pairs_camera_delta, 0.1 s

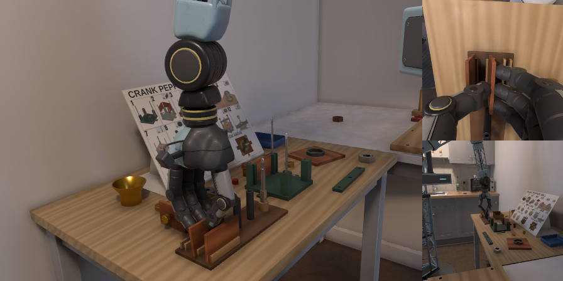R -9 139 682, 5 96 27, -75 -14 65, 1, tips 0 -13 175, 30 11 177, 0 11 177, -30 11 177. Base. Camera 1212, -6 -96 -28

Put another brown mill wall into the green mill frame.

position x=+0 y=+0 z=+0 grip=-1 thumb thumb_x=+0 thumb_y=+13 thumb_z=-6 index index_x=+0 index_y=-5 index_z=-2 middle middle_x=+0 middle_y=-5 middle_z=-2 ring ring_x=+0 ring_y=-5 ring_z=-2 | base forward=+0 left=+0 turn_left=+0.0
